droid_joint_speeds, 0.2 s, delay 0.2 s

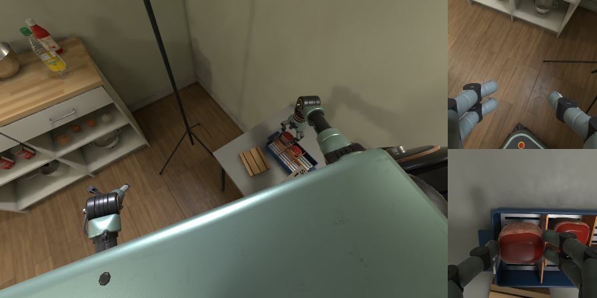R joints 14 32 58 -148 77 -36, 451 -513 96, 0 0 -100, -94 -33 0, 51, tips 0 -36 146, 12 32 147, -12 32 147. L joints -21 6 115 -13 -71 130, 400 327 169, 41 29 -87, 58 -82 0, 59, tips 0 39 145, 12 -37 147, -12 -38 147. Torso joints 935. Base. Camera 112 -23 877, 43 -16 -89, -35 -94 0

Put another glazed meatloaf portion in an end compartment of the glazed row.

[0.13, -0.08, -0.36, -0.07, -0.21, -0.13, 0.71, 0.000, 0.000, 0.000, 0.000, 0.000, 0.000, 0.000, 0.000, 0.000, 0.00, 0.00, 0.00, 0.00, 0.00, 0.00, 0.53, 0.000, 0.000, 0.000, 0.000, 0.000, 0.000, 0.000, 0.000, 0.000, 0.000, 0.000, 0.000, 0.00]
